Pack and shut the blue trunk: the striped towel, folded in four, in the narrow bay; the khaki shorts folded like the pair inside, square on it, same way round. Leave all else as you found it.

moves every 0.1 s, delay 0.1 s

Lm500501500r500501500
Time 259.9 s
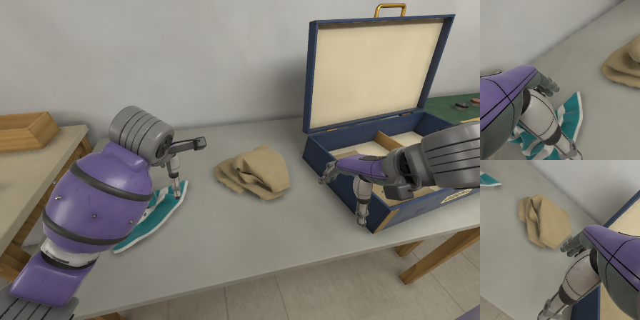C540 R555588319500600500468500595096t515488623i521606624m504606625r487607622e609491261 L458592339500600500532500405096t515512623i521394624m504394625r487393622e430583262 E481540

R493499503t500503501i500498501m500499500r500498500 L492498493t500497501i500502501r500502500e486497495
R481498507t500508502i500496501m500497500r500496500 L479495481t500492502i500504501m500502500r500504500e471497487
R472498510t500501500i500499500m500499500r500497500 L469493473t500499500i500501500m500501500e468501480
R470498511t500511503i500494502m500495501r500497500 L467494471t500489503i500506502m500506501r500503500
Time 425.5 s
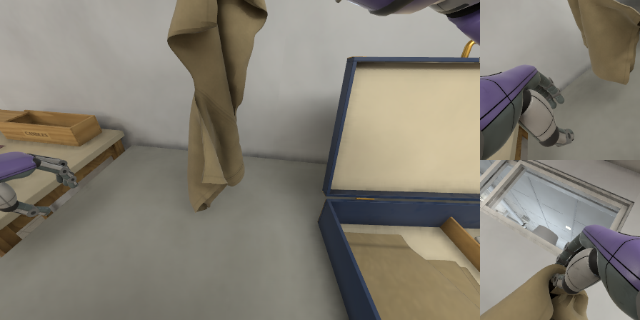C536 R488481359483557580489418556004t516541623i521560624m504559625r487556622e565507289 L410573318513594531464534413046t515483624i521423625m504423625r488423622e375523212 E503536

hold
hold
hold
hold
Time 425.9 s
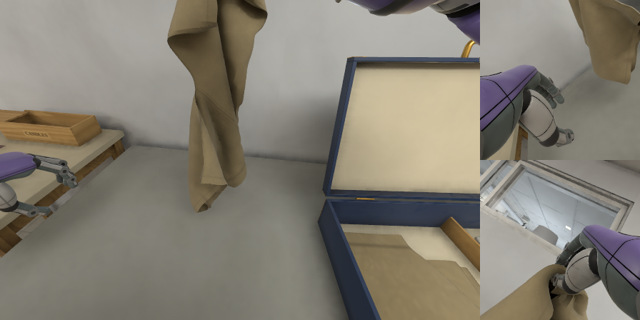C536 R488481359483557580489418556004t516541623i521560624m504559625r487556622e565507289 L410573318513594531464534413046t515483624i521423625m504423625r488423622e375523212 E503536

hold
hold
hold
hold
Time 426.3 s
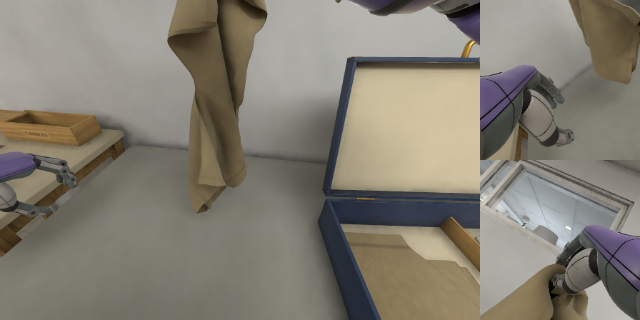C536 R488481359483557580489418556004t516541623i521560624m504559625r487556622e565507289 L410573318513594531464534413046t515483624i521423625m504423625r488423622e375523212 E503536

hold
hold
hold
hold
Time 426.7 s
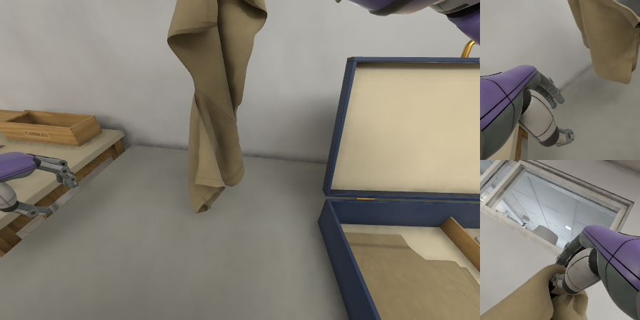C536 R488481359483557580489418556004t516541623i521560624m504559625r487556622e565507289 L410573318513594531464534413046t515483624i521423625m504423625r488423622e375523212 E503536

hold
hold
hold
hold
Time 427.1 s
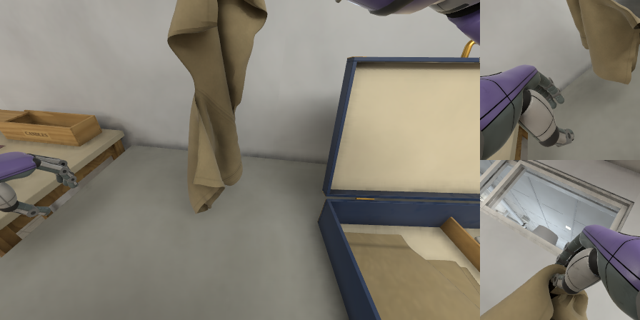C536 R488481359483557580489418556004t516541623i521560624m504559625r487556622e565507289 L410573318513594531464534413046t515483624i521423625m504423625r488423622e375523212 E503536

hold
hold
hold
hold
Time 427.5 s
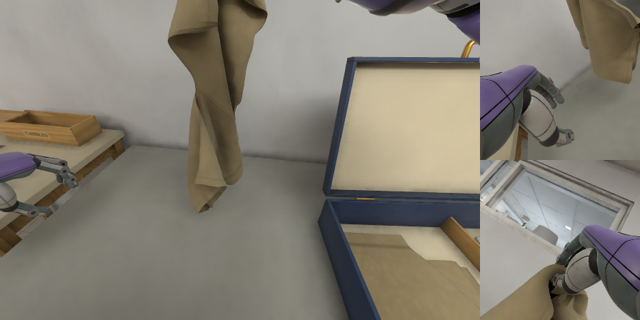C536 R488481359483557580489418556004t516541623i521560624m504559625r487556622e565507289 L410573318513594531464534413046t515483624i521423625m504423625r488423622e375523212 E503536

hold
hold
hold
hold
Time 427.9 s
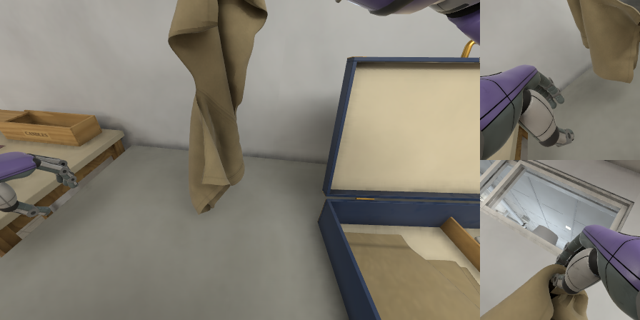C536 R488481359483557580489418556004t516541623i521560624m504559625r487556622e565507289 L410573318513594531464534413046t515483624i521423625m504423625r488423622e375523212 E503536

hold
hold
hold
hold
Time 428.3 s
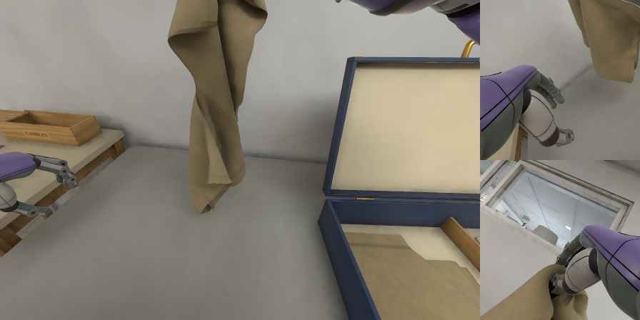C536 R488481359483557580489418556004t516541623i521560624m504559625r487556622e565507289 L410573318513594531464534413046t515483624i521423625m504423625r488423622e375523212 E503536

hold
hold
hold
hold
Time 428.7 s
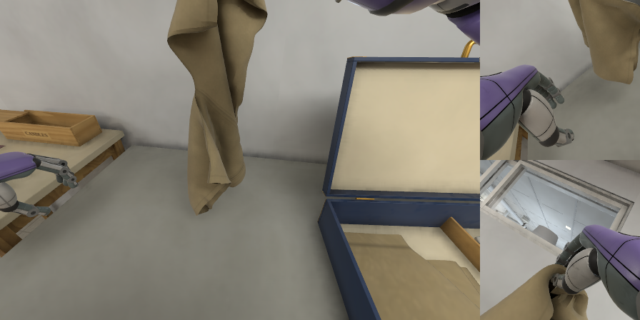C536 R488481359483557580489418556004t516541623i521560624m504559625r487556622e565507289 L410573318513594531464534413046t515483624i521423625m504423625r488423622e375523212 E503536

hold
R500498499 L510505500505504504500t500503500i500498500m500497500r500497500
R500497499 L519510500510507507500
R501496500 L523512500511508508500t501505500i500495500m500495500r500495500
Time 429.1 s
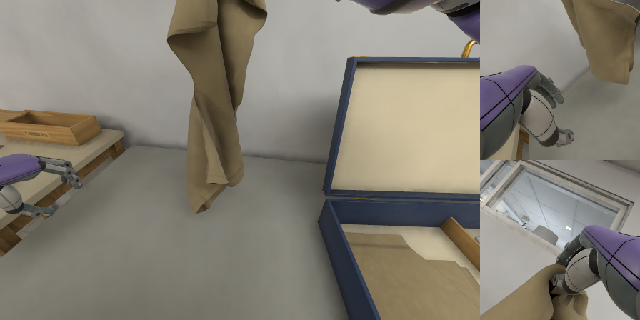C536 R488480359483557580488418556004t516541623i521560624m504559625r487556622e565507289 L414575318510592538457538418049t514485624i521422625m504421625r488420622e375523213 E503536

R501496500 L524512500511508508500t501502500i500497500m500498500r500498500
R500497500 L525512500511509508500t500505500i500494500m500495500r500495500
R499497499 L523511500511509508500t500502500i500498500m500498500r500498500
R499496499e500496498 L523512500511509509500t500507500i500494500m500494500r500494500
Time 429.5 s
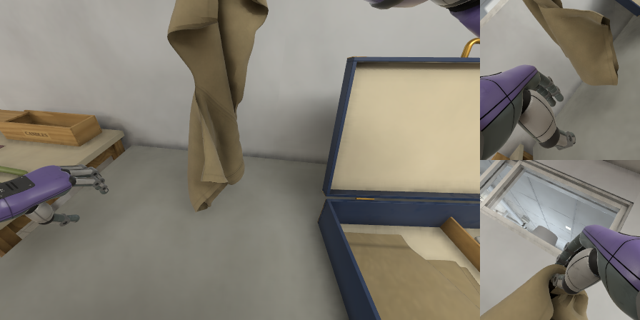C536 R488479359483557580489418556004t516541623i521560624m504559625r487556622e565506289 L424580319505586551443545431059t515490624i521416625m504416625r487416622e373529215 E503536

R500496499e501494497 L524512500511509509500t500502500i500499500m500499500r500498500
R501496500e500496498 L523513500511508509500t500507500i500494500m501494500r500493500
R501497500 L523513500511508508500t500502500i500499500m501498500r500498500
R500497500 L523513501511509508500t500507500i500493500m500493500r500494500
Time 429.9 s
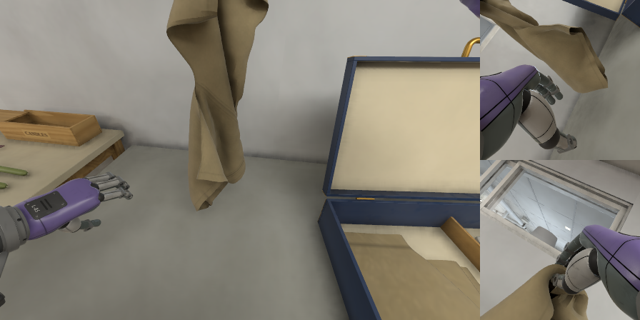C536 R488477359483557580489418556004t516541623i521560624m504559625r487556622e565504288 L433584319502578563431546445067t515494624i521412625m504412625r487411622e373537217 E503536

R500496500 L523513501511509509500t500501500i500498500m500499500r500499500
R500497499 L522513500511508509500t500506500i500493500m500494500r500494500e500508516
R500497499 L521512500510508508500t500501500i500499500m500499500r500499500e500499521
R500497500 L521512500510508508500t500506500i500494500m500494500r500494500e500490530
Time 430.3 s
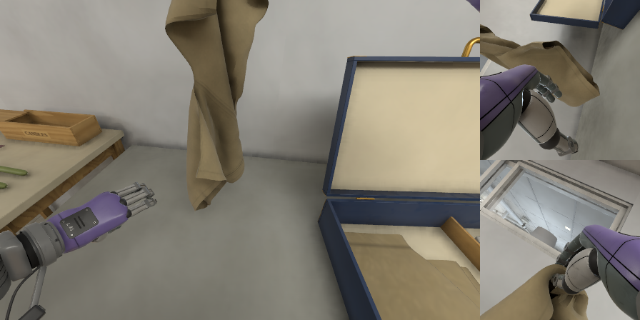C536 R488476359483557580489418556004t516541623i521560624m504559625r487556622e564504288 L443589320502567574419545462077t515499624i521407626m504407625r487407622e373543223 E503536

R500497500 L521513501511508508500t500506500i499495500m500494500r500494500e502485537
R500496500 L521512502510508508500
R500496500 L519510504509507509500
R500497499 L517510505509505510500e508496534
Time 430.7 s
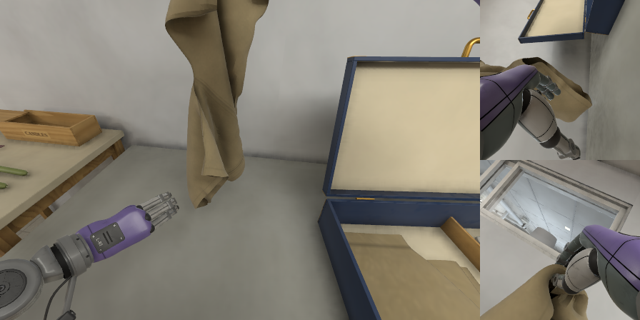C536 R488475359483557580489418556004t516541623i521560624m504559625r487556622e564503288 L452594321503555583410539478089t515505624i521401625m504401625r487400622e374538238 E503536

R500496499 L517511505510505510500e508502530
R500496499 L517511504510505511500e510506528
R500497500 L516510505509504510500e510507525
R500497500 L517511505509504510500e511509525
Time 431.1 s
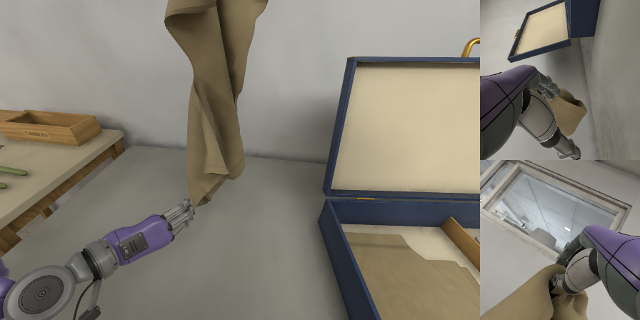C536 R488474359483557580489418556004t516541623i521560624m504559625r487556622e564502288 L460598324502543590404526490090t515506624i521401625m504401625r487400622e378539252 E503536

R500497500 L516511505509505510500e511511521
R500496499 L516511505509505511500e511513518
R500496499 L516510505509504510500e511513517
R500497500 L516510505508504510500e511514515
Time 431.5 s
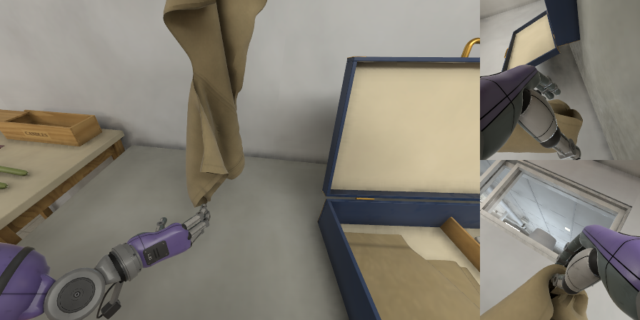C536 R488472359483557580489418556004t516541623i521560624m504559625r487556622e563502288 L468603327503529596401510500090t515506624i521401625m504401625r487400622e384545264 E503536

R500497500 L516511505508505510500e510515512
L510507503506503507500
R500498499 L504502500
hold
